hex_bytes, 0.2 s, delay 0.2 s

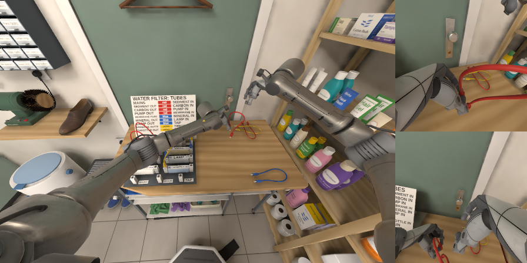R 248 356 608, -40 92 4, 15 2 99, 20, tips 16 26 122, 17 76 124, 7 47 80, -11 44 71. L 194 530 599, 62 76 -19, -9 -17 -98, 1, tips 18 -38 122, 19 -62 123, 7 -49 68, -11 -47 60. Base. Head 3 43. Camera 1534, 0 69 73, 100 0 0

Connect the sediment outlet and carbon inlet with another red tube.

5C988A8B98758EE74CCF880080080080080080080080080080080080088B7E271382A64584BFFF800800800800800800800800800800800800800800800800800
